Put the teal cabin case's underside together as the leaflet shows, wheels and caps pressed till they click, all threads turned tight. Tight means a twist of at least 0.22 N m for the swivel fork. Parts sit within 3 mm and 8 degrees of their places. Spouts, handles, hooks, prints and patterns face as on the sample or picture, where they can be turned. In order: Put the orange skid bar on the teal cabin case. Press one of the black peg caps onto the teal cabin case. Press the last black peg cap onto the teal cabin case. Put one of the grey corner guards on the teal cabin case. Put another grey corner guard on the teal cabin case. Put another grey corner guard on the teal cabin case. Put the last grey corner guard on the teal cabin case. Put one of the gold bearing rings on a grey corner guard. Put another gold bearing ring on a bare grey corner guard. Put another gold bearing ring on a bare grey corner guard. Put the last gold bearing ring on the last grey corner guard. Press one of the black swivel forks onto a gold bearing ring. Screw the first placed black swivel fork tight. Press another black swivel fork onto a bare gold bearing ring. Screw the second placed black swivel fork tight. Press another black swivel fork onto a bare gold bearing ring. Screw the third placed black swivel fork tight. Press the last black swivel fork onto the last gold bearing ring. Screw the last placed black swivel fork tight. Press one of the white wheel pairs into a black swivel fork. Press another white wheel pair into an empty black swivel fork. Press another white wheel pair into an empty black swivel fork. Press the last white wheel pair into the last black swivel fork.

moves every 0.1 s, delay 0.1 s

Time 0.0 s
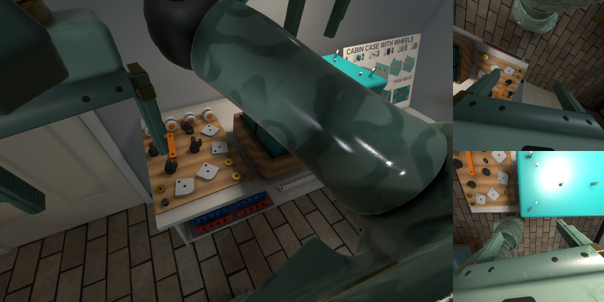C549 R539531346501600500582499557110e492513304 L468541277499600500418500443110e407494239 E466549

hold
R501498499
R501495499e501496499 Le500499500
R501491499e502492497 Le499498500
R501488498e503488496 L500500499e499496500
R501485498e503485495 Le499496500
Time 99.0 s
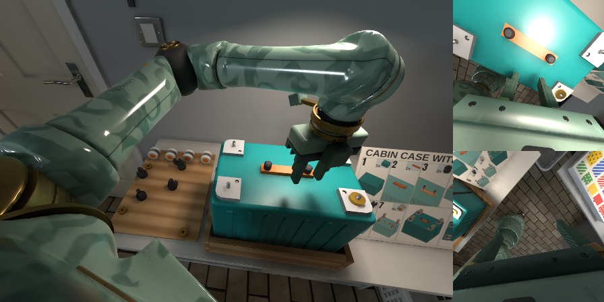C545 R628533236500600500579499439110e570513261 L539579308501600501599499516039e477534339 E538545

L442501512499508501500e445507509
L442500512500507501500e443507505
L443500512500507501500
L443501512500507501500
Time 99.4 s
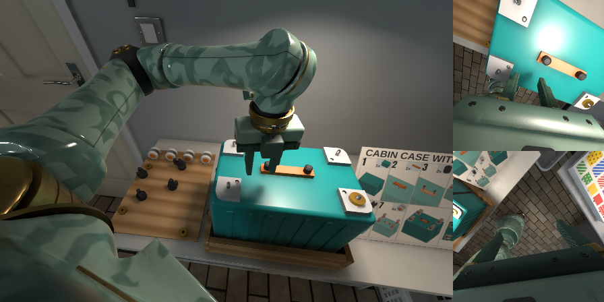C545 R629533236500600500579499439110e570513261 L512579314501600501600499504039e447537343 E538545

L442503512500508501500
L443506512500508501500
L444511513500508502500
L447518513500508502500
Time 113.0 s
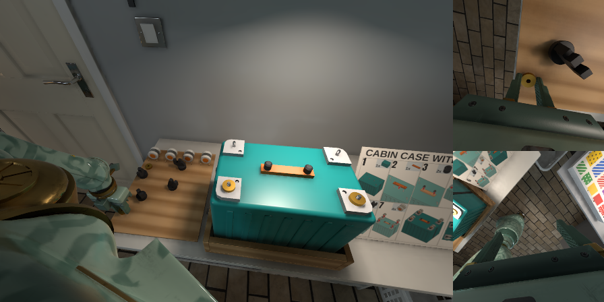C545 R629533236501600499579499439110e570513261 L406654327499600499598501482027e381537300 E538545

hold
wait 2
L500492499
L502483500500501500500
L510471501500506500500
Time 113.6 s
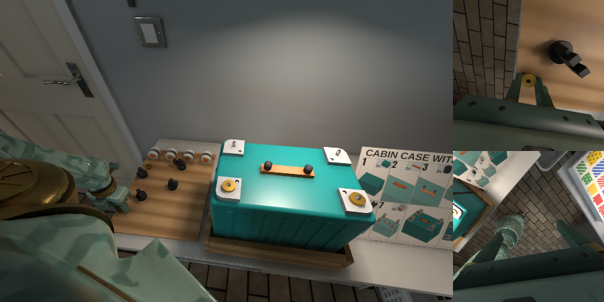C545 R629533236501600499579499439110e570513260 L406651327498600499598501481027e380535297 E538545

L519462502500512500500e493488481
L530458503500516500500e495491486
L538461504500517500500
L543464505500516500500
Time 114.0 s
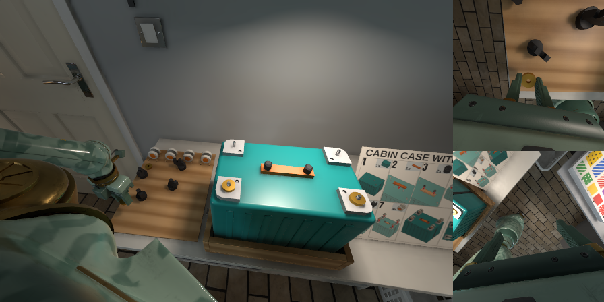C545 R629533236501600500579499439110e570514261 L418635329498600500593502462027e378532293 E538545

L546466506500516500500
L546466507500516500500
L546466507500516499500
L546465507499517499500
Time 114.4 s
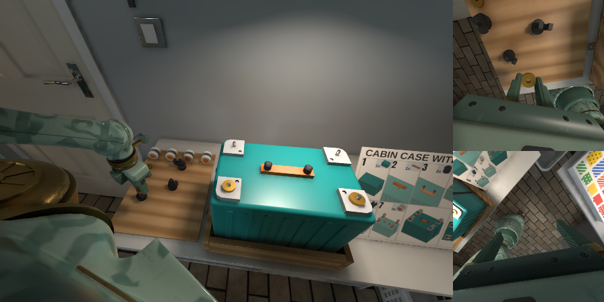C545 R629533236501600499579499439110e570514261 L436621331498600500582501443027e381533299 E538545

L546466508499516500500
L546466508500516500500
L546466508500516500500
L546466508500517500500
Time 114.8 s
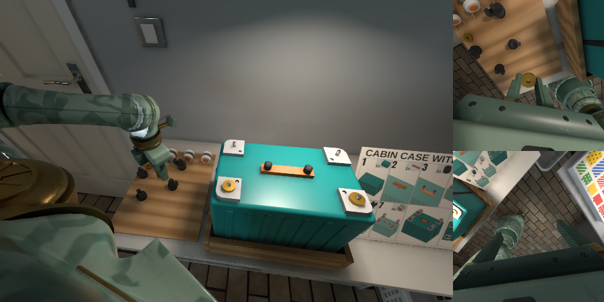C545 R629533236501600499579499439110e570514261 L455607335499600500566501425027e389537312 E538545

L545466508500517500500
L545466507500517499500
L546466507500516499500
L547467507500516500500e544501534
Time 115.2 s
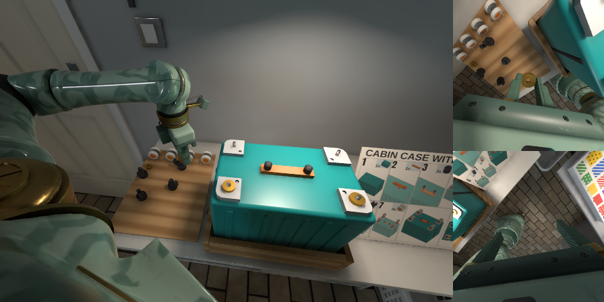C545 R629533236501600499579499439110e570514261 L472594338499600500549501413027e399542324 E538545

L547468507500517500500
L546468507500517500500
L546469506500516500500
L542472505501515500500
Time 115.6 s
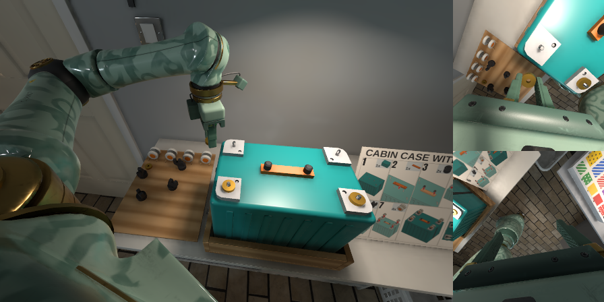C545 R628533236501600499579499439110e570513261 L494579341499600500524500403027e424539339 E538545

L536476505501513499500
L524484503500510499500
L513492502500506499500
L505497500500503500500
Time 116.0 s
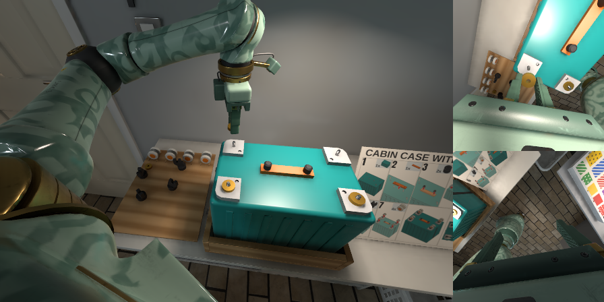C545 R628533236501600499579499439110e570513261 L505572343499600500509500400027e435536342 E538545

L501499500
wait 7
L499499499
hold
hold
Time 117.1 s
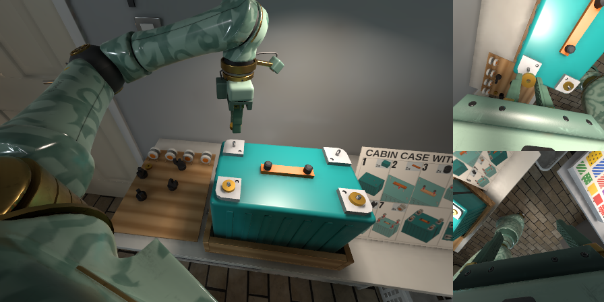C545 R629533236501600500579499439110e570513261 L505572343499600500509500400027e436536342 E538545

hold
L499505500501500499500
L499512499501500498500
L499521499502500497500
L499526500502500497500
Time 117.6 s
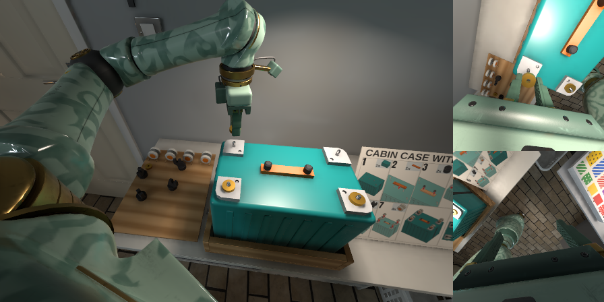C545 R629533236500600500579499439110e570513261 L505577343501600502509502400027e434540342 E538545

L499523500
L499517499
L499512499
L499510499
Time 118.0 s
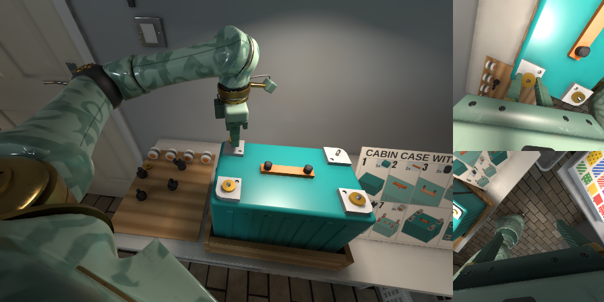C545 R628533236500600500579499439110e570513261 L505585343503600503509503400027e432545341 E538545

L500509500
L500507500
L500504500
hold
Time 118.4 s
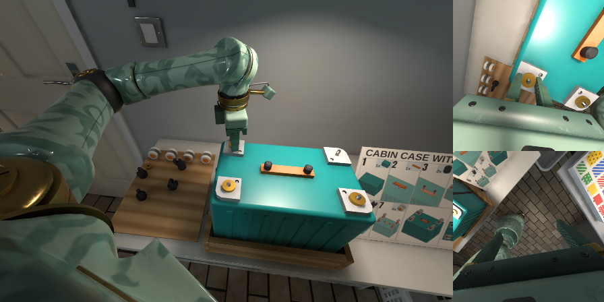C545 R629533236501600499579499439110e570513261 L505588343503600503508503400027e432547341 E538545

hold
hold
L500499499500500500515
hold
hold
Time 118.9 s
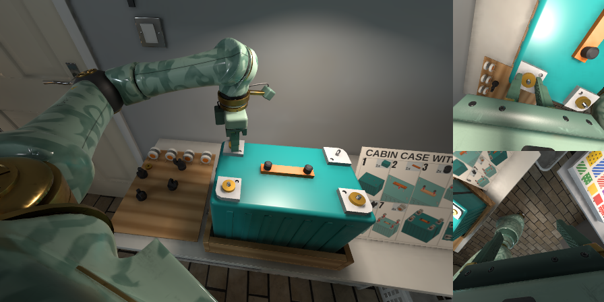C545 R629533236501600499579499439110e570513261 L505588343503600503509503400040e432547341 E538545

hold
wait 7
L499492500
L496485500500499500500
L483483501500493500500
